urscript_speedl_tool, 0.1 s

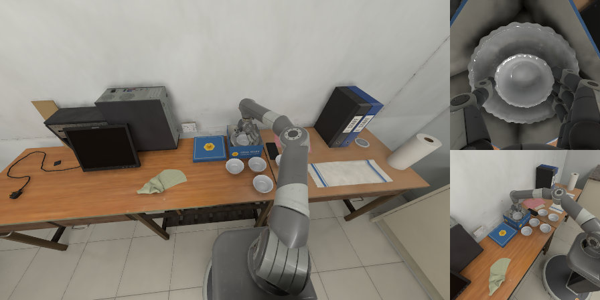R 144 761 790, 4 100 4, 76 0 -65, 111, tips 0 -71 176, 30 58 178, 0 63 178, -30 56 178. Base. Head -5 48. Camera 1601, 0 74 67, 100 0 0

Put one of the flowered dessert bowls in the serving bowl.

speedl(in_tool([0.000, -0.001, 0.043, 0.00, 0.00, 0.00]), a=5)
rq_move(94)
set_thumb([0.000, 0.000, 0.000])
set_index([0.000, 0.000, 0.000])
set_middle([0.000, 0.000, 0.000])
set_ring([0.000, 0.000, 0.000])
set_base([0.000, 0.000, 0.00])
set_head([0.00, 0.00])
